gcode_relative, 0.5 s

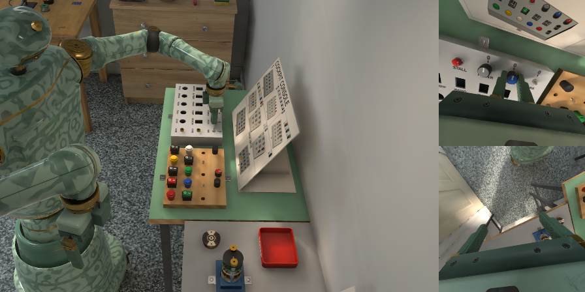R 424 -308 259, 0 0 -100, 0 100 0, 110. L 492 418 43, -1 1 -100, 34 -94 -1, 22. Base. Camera 763 -707 969, -15 72 -68, 96 26 5

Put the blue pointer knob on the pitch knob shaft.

T2 G91 G1 X0.0 Y0.3 Z7.4 A0.0 B0.0 C0.0 S0.0
